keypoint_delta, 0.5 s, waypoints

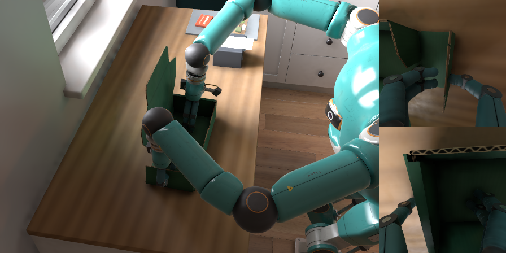R 1 934 994, -6 100 2, -23 0 -97, 103, tips 0 -59 146, 12 67 145, -12 54 146. L -72 902 720, 4 99 15, -22 15 -96, 17, tips 0 18 130, 12 -16 130, -12 -16 130. Base. Camera 951, -1 71 71, 100 1 0

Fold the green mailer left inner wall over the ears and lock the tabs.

R498515497506494507507506517t500500500i500483502m500509502 L498503496502499507499501494t500500500i500506500m500506500 B500500500
